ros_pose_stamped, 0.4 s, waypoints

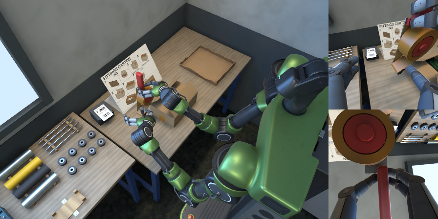R 681 -52 386, 89 16 -42, -17 99 2, 16, tips 0 -19 144, 12 15 145, -12 14 146. L 632 59 313, 81 -30 -50, -41 -91 -12, 107, tips 0 63 145, 12 -61 147, -12 -61 147. Base. Camera 100 555 1368, 34 -47 -82, -81 -59 1
right_pose: {position: {x: 0.6812, y: -0.0525, z: 0.3855}, orientation: {x: -0.067, y: 0.841, z: 0.054, w: 0.535}}
right_gripper: {position: 0.0159}
right_thumb: {thumb_x: 0.0000, thumb_y: -0.0186, thumb_z: 0.1441}
right_index: {index_x: 0.0115, index_y: 0.0153, index_z: 0.1454}
right_middle: {middle_x: -0.0115, middle_y: 0.0136, middle_z: 0.1457}
left_pose: {position: {x: 0.6322, y: 0.0588, z: 0.3129}, orientation: {x: 0.841, y: -0.210, z: 0.496, w: 0.054}}
left_gripper: {position: 0.1068}
left_thumb: {thumb_x: 0.0000, thumb_y: 0.0626, thumb_z: 0.1454}
left_index: {index_x: 0.0115, index_y: -0.0613, index_z: 0.1466}
left_middle: {middle_x: -0.0115, middle_y: -0.0612, middle_z: 0.1468}
base: {forward: 0.0000, left: 0.0000, turn_left: 0.000}

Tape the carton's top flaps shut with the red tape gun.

right_pose: {position: {x: 0.6657, y: -0.1693, z: 0.4003}, orientation: {x: -0.002, y: 0.827, z: 0.142, w: 0.544}}
right_gripper: {position: 0.0011}
right_thumb: {thumb_x: 0.0000, thumb_y: 0.0058, thumb_z: 0.1329}
right_index: {index_x: 0.0115, index_y: -0.0073, index_z: 0.1346}
right_middle: {middle_x: -0.0115, middle_y: -0.0077, middle_z: 0.1362}
left_pose: {position: {x: 0.6274, y: 0.0046, z: 0.2970}, orientation: {x: 0.831, y: -0.305, z: 0.457, w: 0.083}}
left_gripper: {position: 0.1067}
left_thumb: {thumb_x: 0.0000, thumb_y: 0.0623, thumb_z: 0.1452}
left_index: {index_x: 0.0115, index_y: -0.0618, index_z: 0.1469}
left_middle: {middle_x: -0.0115, middle_y: -0.0616, middle_z: 0.1468}
base: {forward: 0.0000, left: 0.0001, turn_left: 0.000}
